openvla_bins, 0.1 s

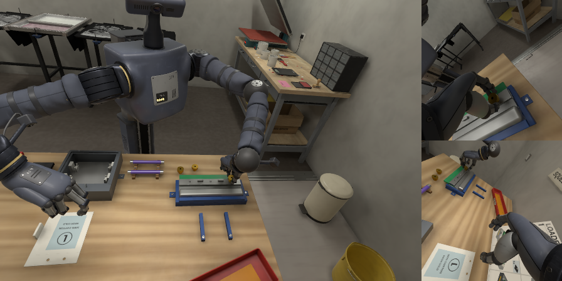R -341 153 497, -13 78 62, 99 15 1, 62, tips 15 8 125, 24 86 125, 6 86 125, -10 40 66, -22 39 60. L 82 144 816, -13 78 61, 11 63 -77, 20, tips 15 -29 124, 24 -64 125, 6 -66 125, -10 -43 56, -22 -42 51. Base. Camera 670, 13 -78 -61

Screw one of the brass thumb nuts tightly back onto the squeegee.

128 128 128 128 128 128 167 128 128 128 128 128 128 128 128 128 128 128 128 128 128 128 128 127 128 128 127 128 59 128 130 128 128 127 128 128 127 128 128 128 128 128 128 128 128 128 128
